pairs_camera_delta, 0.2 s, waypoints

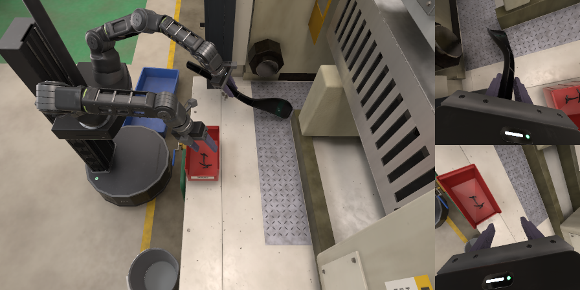R -45 11 996, 41 48 77, 88 1 -48, 68. L 70 -251 1252, 43 41 81, -41 88 -23, 32. Camera 1937, 1 -53 -85

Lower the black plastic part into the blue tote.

R: position x=+0 y=+0 z=-1 rotation rx=+0.1 ry=-0.1 rz=-0.4 | L: position x=-30 y=+1 z=-7 rotation rx=+0.3 ry=+0.0 rz=-0.1 grip=-32
